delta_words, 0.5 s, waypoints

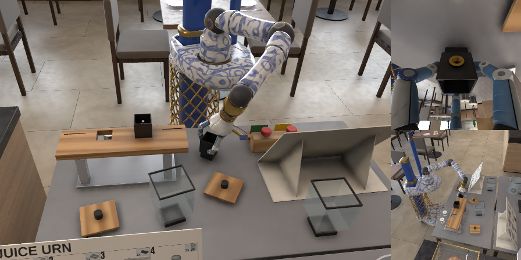R 81 824 978, -33 93 16, -80 -19 -57, 58, tips 0 -38 146, 34 21 146, -28 16 146. Base. Camera 891, 2 62 79, 100 -3 0

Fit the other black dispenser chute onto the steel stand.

R up 15 close 15t500518495i480483492m515493494
